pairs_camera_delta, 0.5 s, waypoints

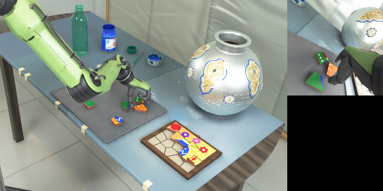R -15 34 1498, 2 89 45, 93 -17 32, 38, tips 15 11 124, 15 83 125, 6 43 74, -10 40 66. Base. Camera 932, 8 -81 -58

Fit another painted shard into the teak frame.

position x=+0 y=+13 z=+8 rotation rx=+0.1 ry=-0.5 rz=+0.7 grip=-15 thumb thumb_x=+0 thumb_y=+9 thumb_z=+0 index index_x=+0 index_y=-9 index_z=+0 middle middle_x=+0 middle_y=+0 middle_z=+0 ring ring_x=+0 ring_y=+0 ring_z=+0 | base forward=+0 left=+0 turn_left=+0.0
